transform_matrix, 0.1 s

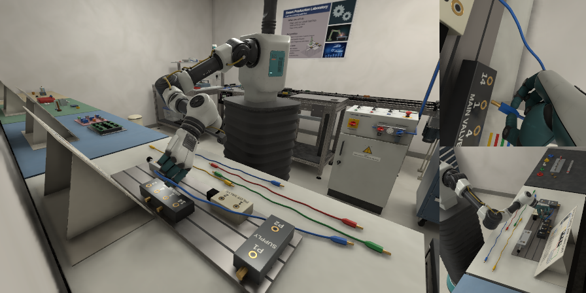R 369 -616 101, -22 -65 -73, 97 -22 -10, 1, tips 18 35 106, 19 58 108, 7 45 62, -10 43 55, -22 42 50. Base. Camera 841 -698 385, -82 43 -38, 46 89 0
matrix: 0.099 0.970 -0.221 0.369 0.726 -0.223 -0.650 -0.616 -0.680 -0.096 -0.727 0.101; gripper: 0.001; thumb: 0.018 0.035 0.106; index: 0.019 0.058 0.108; middle: 0.007 0.045 0.062; ring: -0.010 0.043 0.055; little: -0.022 0.042 0.050
base: 0.000 0.000 0.000

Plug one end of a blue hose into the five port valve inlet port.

matrix: 0.196 0.961 -0.194 0.367 0.693 -0.275 -0.667 -0.627 -0.694 -0.004 -0.720 0.098; gripper: 0.000; thumb: 0.019 0.048 0.099; index: 0.021 0.046 0.100
